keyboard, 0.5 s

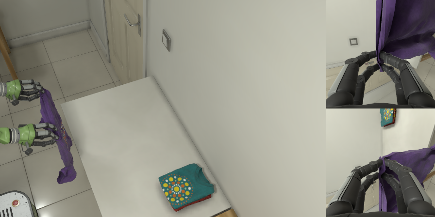R -392 1259 811, 79 48 38, -43 88 -20, 0, tips 20 -1 145, 18 11 150, -18 6 148, -18 -9 148. L -500 1260 1042, 79 48 37, -43 88 -21, 0, tips 18 2 146, 18 -14 146, -18 -8 148, -18 7 148. Base. Camera 1658, 4 79 61, 100 -5 0

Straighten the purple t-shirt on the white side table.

R> d3 f75 w1 k4 j9 L> d2 f74 w1 k4 j9
